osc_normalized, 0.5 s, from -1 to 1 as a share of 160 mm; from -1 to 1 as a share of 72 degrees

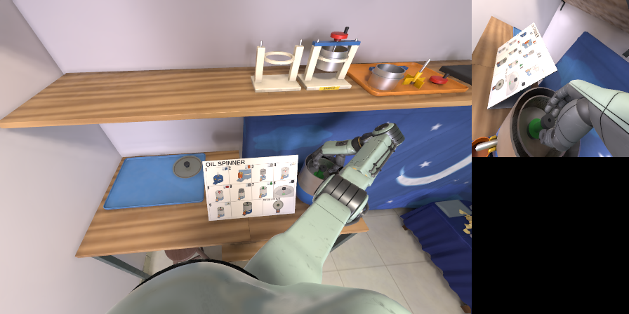R 338 -643 1011, 0 0 -100, 91 42 0, 37, tips 20 28 148, 31 84 150, 9 85 150, -13 48 79. Base. Head -30 47. Camera 99 -41 1628, 59 -34 -73, -50 -86 0

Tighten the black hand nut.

[0.000, 0.000, -0.001, 0.000, -0.001, -0.012, 0.55, 0.001, 0.049, 0.000, 0.000, -0.038, 0.000, -0.006, -0.033, 0.000, 0.000, 0.000, 0.000, 0.000, 0.000, 0.000, 0.000, 0.000]
